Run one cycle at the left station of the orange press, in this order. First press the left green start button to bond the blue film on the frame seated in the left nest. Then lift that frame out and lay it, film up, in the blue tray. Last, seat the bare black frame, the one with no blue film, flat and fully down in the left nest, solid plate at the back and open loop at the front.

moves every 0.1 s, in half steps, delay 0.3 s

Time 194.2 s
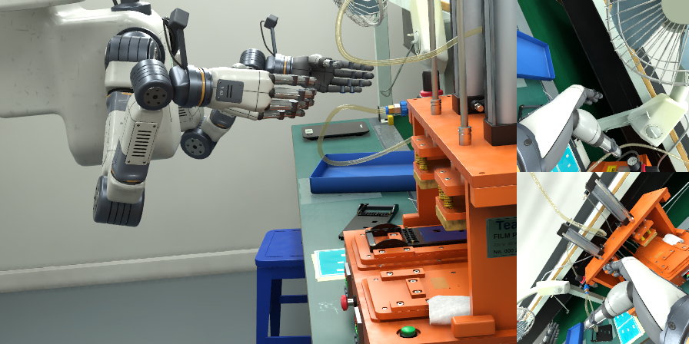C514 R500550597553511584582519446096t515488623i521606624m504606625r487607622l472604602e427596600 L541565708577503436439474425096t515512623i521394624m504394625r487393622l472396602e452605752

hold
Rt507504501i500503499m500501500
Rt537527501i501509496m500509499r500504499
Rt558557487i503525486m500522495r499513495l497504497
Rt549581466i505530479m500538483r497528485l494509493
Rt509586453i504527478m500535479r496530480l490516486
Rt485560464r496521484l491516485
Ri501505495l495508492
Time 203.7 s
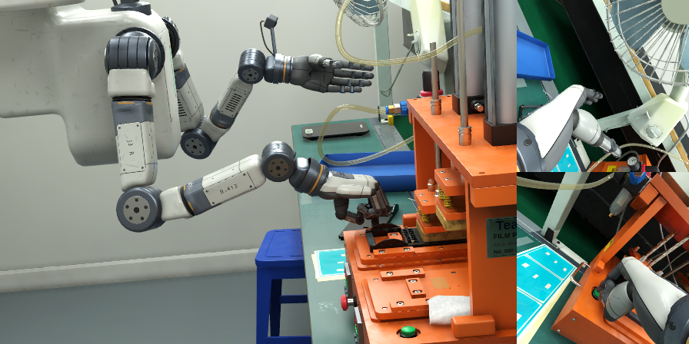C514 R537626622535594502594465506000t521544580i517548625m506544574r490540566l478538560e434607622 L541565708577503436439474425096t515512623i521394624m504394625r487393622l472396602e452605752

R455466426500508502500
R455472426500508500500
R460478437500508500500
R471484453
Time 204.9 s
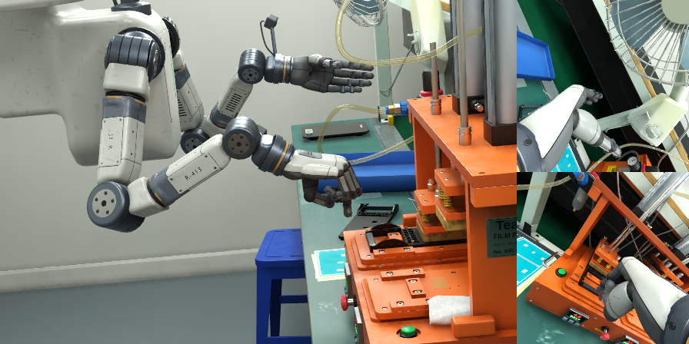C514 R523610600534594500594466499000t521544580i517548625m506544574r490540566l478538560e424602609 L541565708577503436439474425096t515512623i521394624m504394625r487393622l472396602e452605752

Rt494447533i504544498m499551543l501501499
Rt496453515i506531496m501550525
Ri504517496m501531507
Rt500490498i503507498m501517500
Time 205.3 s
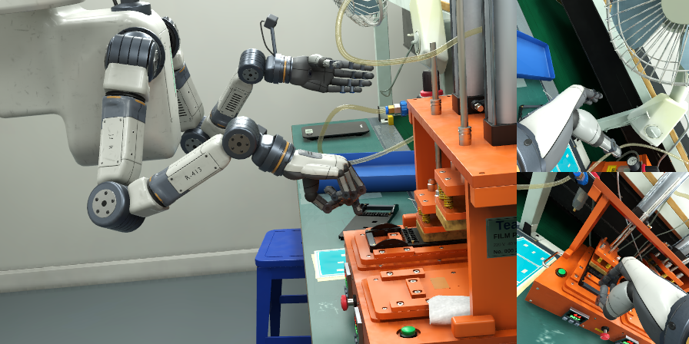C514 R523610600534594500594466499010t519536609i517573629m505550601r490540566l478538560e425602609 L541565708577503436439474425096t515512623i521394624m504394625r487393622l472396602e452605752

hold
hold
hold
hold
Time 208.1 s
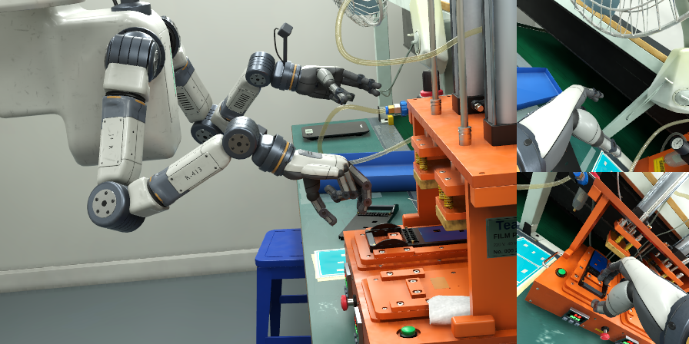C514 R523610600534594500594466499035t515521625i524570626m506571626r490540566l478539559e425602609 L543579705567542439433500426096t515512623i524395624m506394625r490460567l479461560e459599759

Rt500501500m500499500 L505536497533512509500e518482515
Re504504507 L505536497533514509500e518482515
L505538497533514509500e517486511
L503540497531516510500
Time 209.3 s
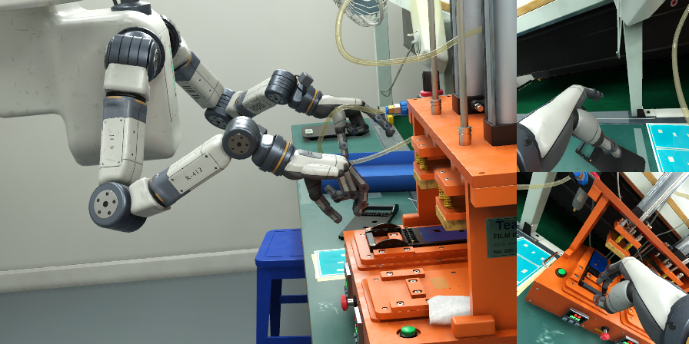C514 R523610600534594500594466499020t515529625i524564626m506564626r490540566l478539559e425602610 L545607705539587470410528466096t515512623i524395624m506394625r490460567l479461560e467591766

L501552506521528510500e511482514
L503554505519528510500
L502554508519530512500
L500554508517530513500
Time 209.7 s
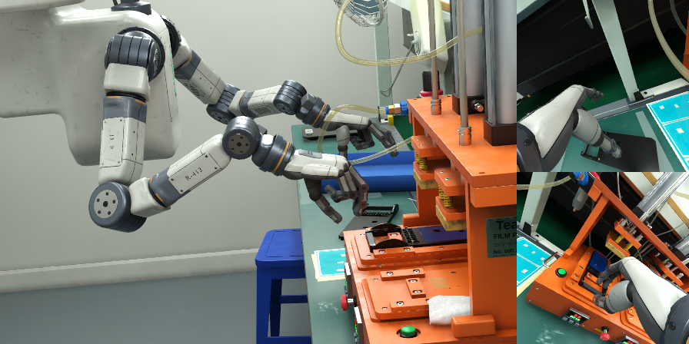C514 R523610600534594500594466499020t515529625i524564626m506564626r490540566l478539559e425602610 L545618706528594480404526488096t515512623i524395624m506394625r490460567l479461560e469589768

L498554511515530513500
L498554511515528513500
L498550509513526512500
L497540505510522508500
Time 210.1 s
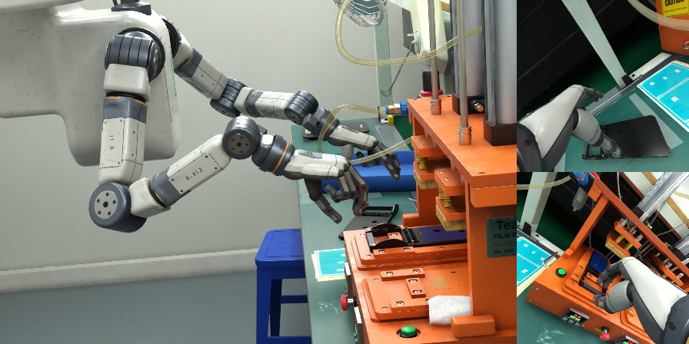C514 R523610600534594500594466499020t515529625i524564626m506564626r490540566l478539559e425602610 L545630708516598489402518513096t515512623i524395624m506394625r490460567l479461560e471585770

L499528504507514505500
L501514504503508503500
hold
hold
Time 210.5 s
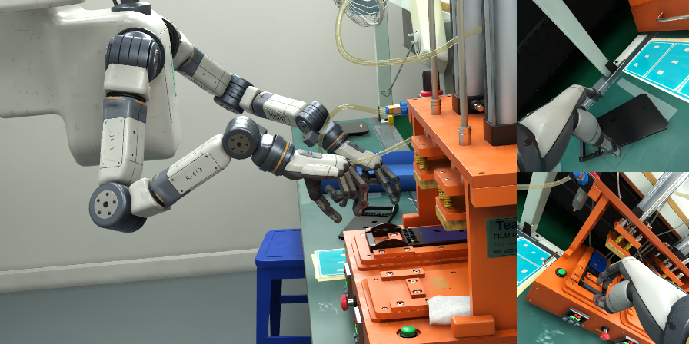C514 R523610600534594500594466499020t515529625i524564626m506564626r490540566l478539559e425602610 L544641710506600497406507533096t515512623i524395624m506394625r490460567l479461560e474583770

L498500500
hold
hold
hold
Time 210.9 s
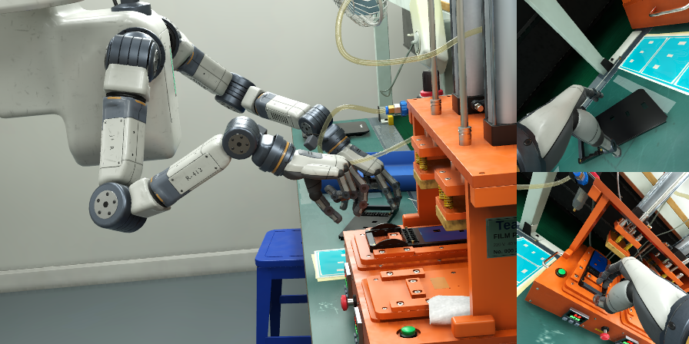C514 R523610600534594500594466499020t515529625i524564626m506564626r490540566l478539559e425602610 L545643710505600498407505537096t515512623i524395624m506394625r490460567l479461560e474583770

L500502500
L498506502500500502500
L498510502501500504500
L498510502501502504500
L499510504503502503500
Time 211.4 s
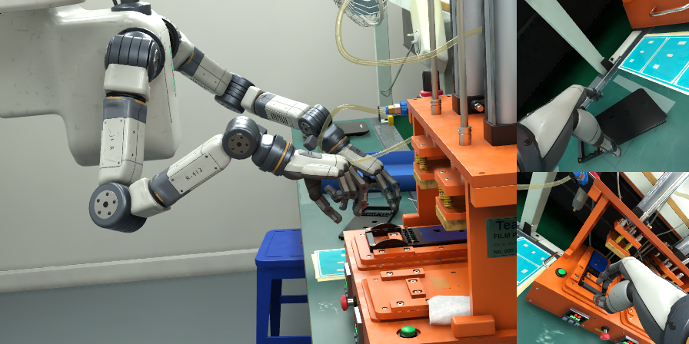C514 R523610600534594500594466499020t515529625i524564626m506564626r490540566l478539559e425602610 L544643710505600498407505536096t515512623i524395624m506394625r490460567l479461560e474583770

L499510504503500503500
L498510502501500504500
L498512502
L500512502
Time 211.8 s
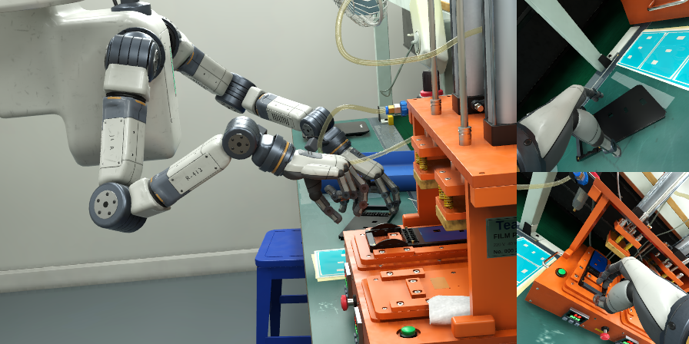C514 R523610600534594500594466499020t515529625i524564626m506564626r490540566l478539559e425602610 L544645711502600499407502537096t515512623i524395624m506394625r490460567l479461560e475583770

L500512500
L500512500
L498512500
L498512500
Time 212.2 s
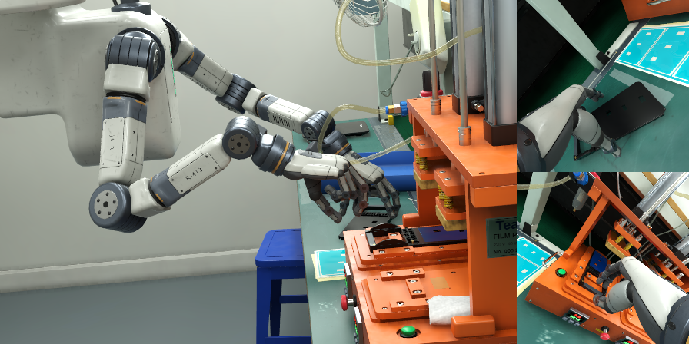C514 R523610600534594500594466499020t515529625i524564626m506564626r490540566l478539559e425602610 L544648712501600499407501537096t515512623i524395624m506394625r490460567l479461560e475583769

L500512498
L502510500
L500510502
L500512500e504496499
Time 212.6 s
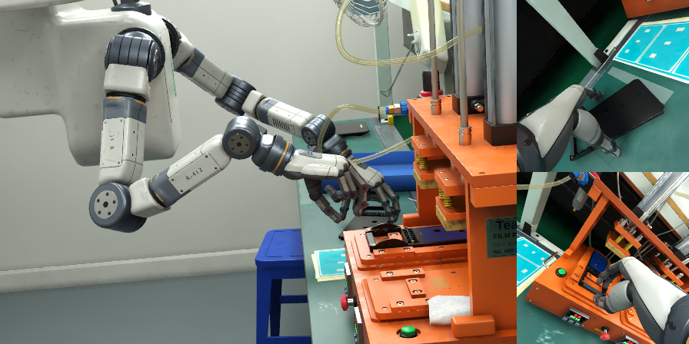C514 R523610600534594500594466499020t515529625i524564626m506564626r490540566l478539559e425602610 L544650712500600499407501537096t515512623i524395624m506394625r490460567l479461560e474584768

L500512498e505498497
L498500500m501499500e498504500
Le496504501
Lm501499500
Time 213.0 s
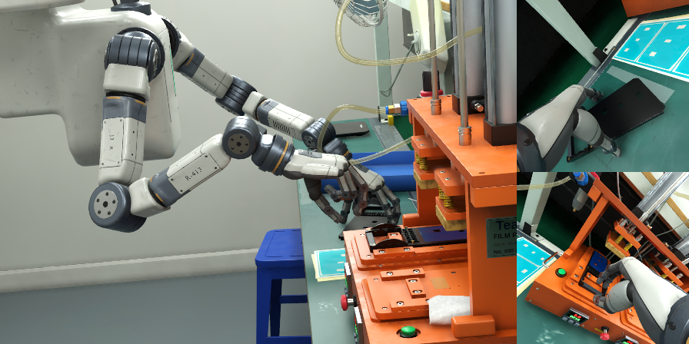C514 R523609600534594500594466499020t515529625i524564626m506564626r490540566l478539559e425602610 L544652711501600499407502537096t515512623i524395624m505395625r490460567l479461560e475585768

hold
hold
hold
Lt500492501i500511501m500509500
Lt500488501i500515501m500513500
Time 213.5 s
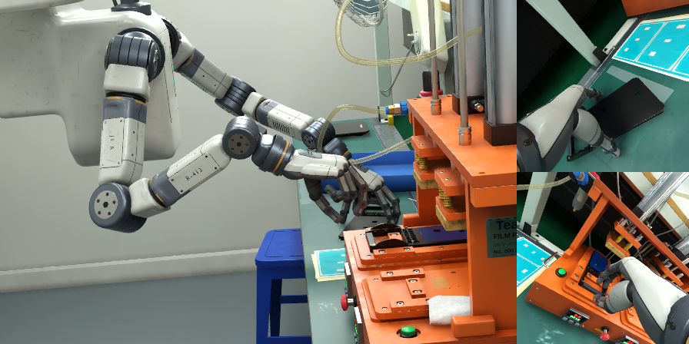C514 R523610600534594500594466499020t515529625i524564626m506564626r490540566l478539559e425602610 L544652712501600499407501537096t515512623i524395624m506394625r490460567l479461560e474585768

Lt500487501i500513500m500513500
Lt500491500m500513500
Lt501493502i500503501m500501501r500499499
Lt501485502i499508502m500503501r500500497l500500498
Lt501476501i499512501m500507500l501500497
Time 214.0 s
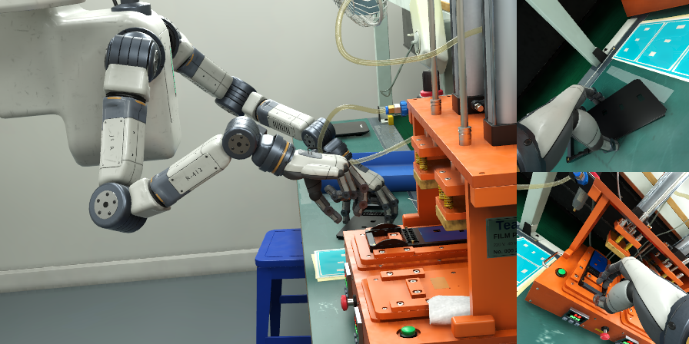C514 R523610600534594500594466499020t515529625i524564626m506564626r490540566l478539559e425602610 L544652711501600499407501537083t515503624i524406625m506405625r490460567l479461560e475585768

Lt501476501i499513501m500509500r500500497
Lr500500497l501499497
Lr500500497
Lr500500497l500500498
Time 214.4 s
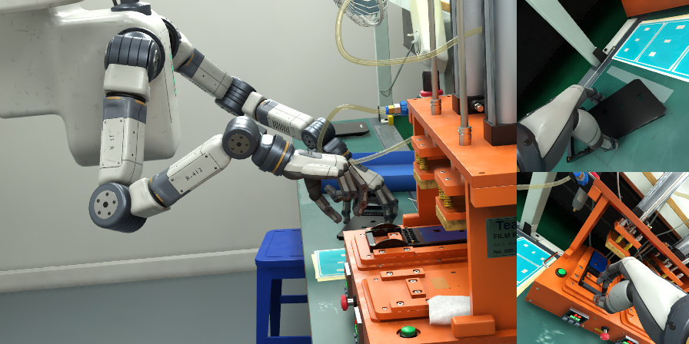C514 R523610600534594500594466499020t515529625i524564626m506564626r490540566l478539559e425602610 L544652712501600499407501537081t515501625i524406626m506405625r490460564l479461558e474585768

Lr500500497l500500498
hold
L500498500r500499497l500499498
L500488502500496502500
